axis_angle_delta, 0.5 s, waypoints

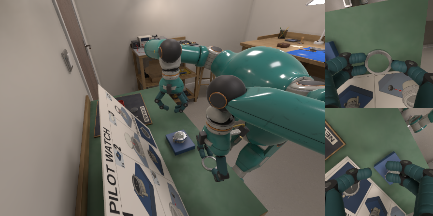R 430 -11 118, -1 0 -100, -83 56 1, 22, tips 0 -20 130, 12 19 131, -12 19 131. L 423 244 92, 0 0 -100, 20 98 0, 40, tips 0 29 130, 12 -28 130, -12 -28 130. Base. Camera 622 446 479, -26 -78 -57, -93 35 -5

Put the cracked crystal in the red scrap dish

right position: -0.1 7.7 -2.6; rotation: 0.83 -0.56 0.03 0.4; thumb: 0.0 0.0 0.0; index: 0.0 0.0 0.0; middle: 0.0 0.0 0.0
left position: 0.0 0.7 0.0; rotation: 0.98 0.02 0.17 0.2; gripper: 2.5; thumb: 0.0 -0.9 -0.3; index: 0.0 0.6 -0.2; middle: 0.0 0.5 -0.1
base: 0.0 0.0 0.0
